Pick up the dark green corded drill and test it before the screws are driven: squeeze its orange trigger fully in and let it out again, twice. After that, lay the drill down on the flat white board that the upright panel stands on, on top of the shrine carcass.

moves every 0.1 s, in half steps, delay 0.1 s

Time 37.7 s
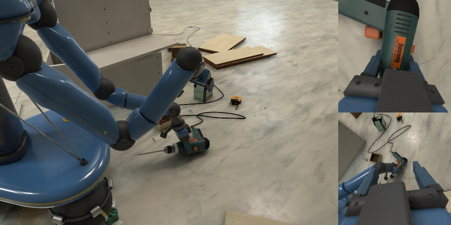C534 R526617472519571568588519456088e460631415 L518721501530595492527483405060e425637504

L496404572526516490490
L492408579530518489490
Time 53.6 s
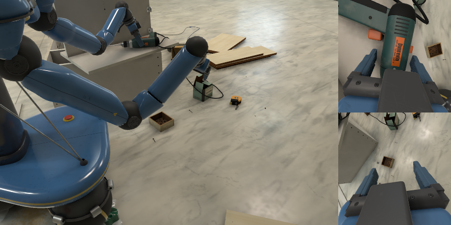C534 R525621504503572570588531464090e465623431 L454636647539592508519500402092e406612572

hold
L500498500
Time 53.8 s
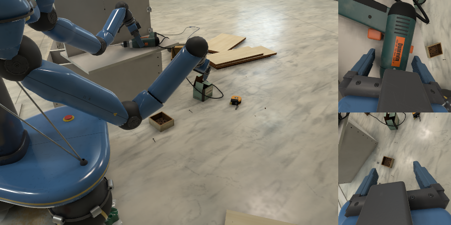C534 R525621504503572570588531464090e465623431 L454637647538592508519500402094e406612572

L498492501
L498482499
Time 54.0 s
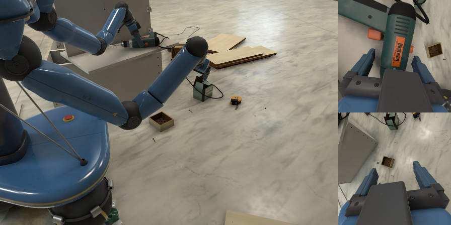C534 R525621504503572570588531464090e465623431 L454636647538592507519500402094e406612572

L495470497
L494454500
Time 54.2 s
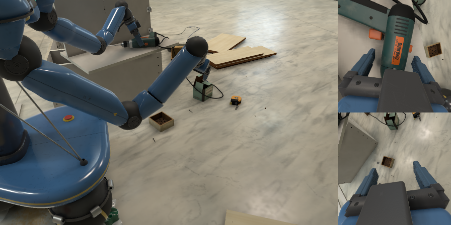C534 R525621504503572570588531464090e465623431 L453634647538592508519500402094e406611573

L492436500
L496422509501498498500
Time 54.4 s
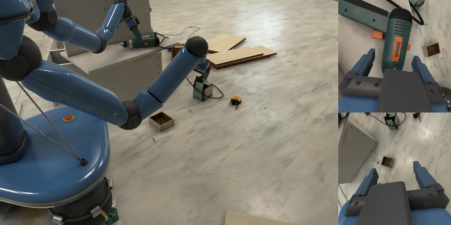C534 R525621504503572570588531464090e465623431 L453628647538592508519500402094e406610574

L508412529505498494500
L519412538506498492500
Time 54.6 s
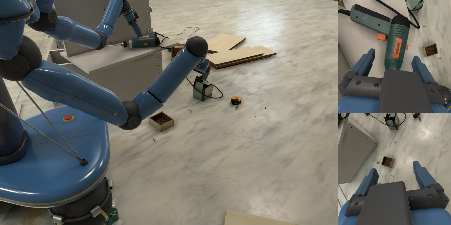C534 R525621504503572570588531464090e465623431 L453619648540591509520501402094e406606576

L521418538505500490500
L518436532506500492500
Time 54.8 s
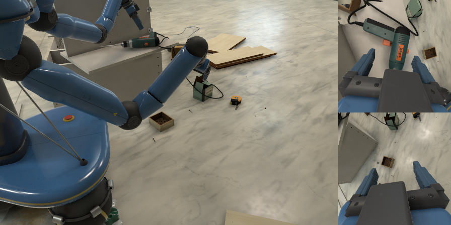C534 R525621504503572570588531464090e465623431 L455610653543590511521502402094e407599580

L512456521505498494500
L507476510
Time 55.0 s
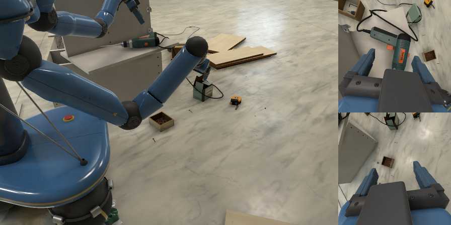C534 R525621504503572570588531464090e465623431 L457603656545588513521504402094e408593583

L503490503
hold
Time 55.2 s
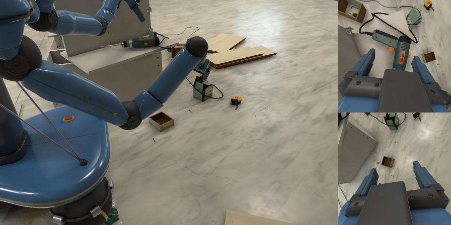C534 R525621504503572570588531464090e465623431 L457601657545588513521504402094e408591584

L500500500
hold
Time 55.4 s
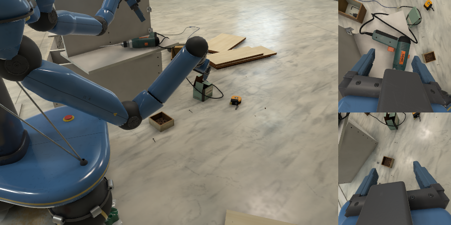C534 R525621504503572570588531464090e465623431 L457601657545588513521504402094e408590584

hold
hold
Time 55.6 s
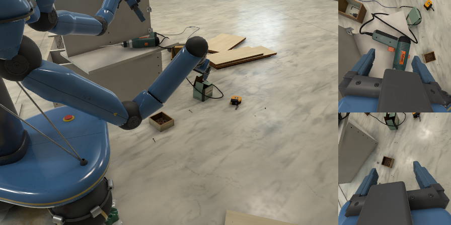C534 R525621504503572570588531464090e465623431 L457601657545588513521504402094e408590584

hold
hold
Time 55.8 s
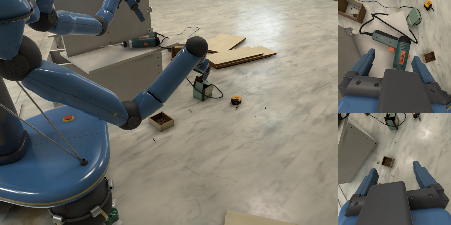C534 R525621504503572570588531464090e465623431 L457601657545588513521504402094e408590584

hold
hold
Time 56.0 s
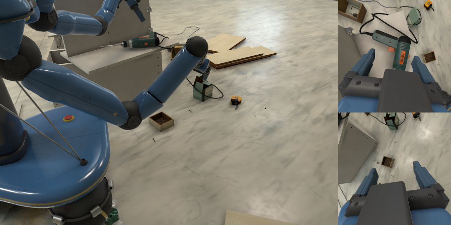C534 R525621504503572570588531464090e465623431 L457601657545588514521504402094e408590584

done
